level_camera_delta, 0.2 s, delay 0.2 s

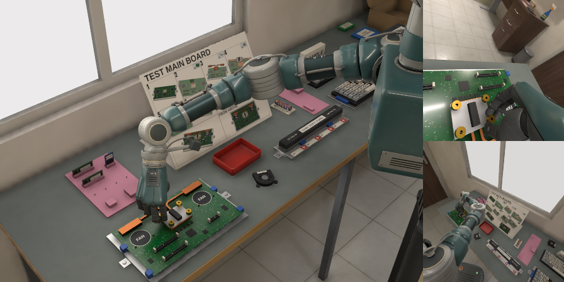R -131 952 886, 1 100 10, -5 10 -99, 7, tips 14 36 124, 24 58 125, 6 58 125, -10 40 64, -21 40 58. Base. Camera 1802, 0 63 78, 100 0 0

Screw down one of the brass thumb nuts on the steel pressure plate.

R500501500500577502493t502513496i499494498m500494497r500500495l500500497 B500500500
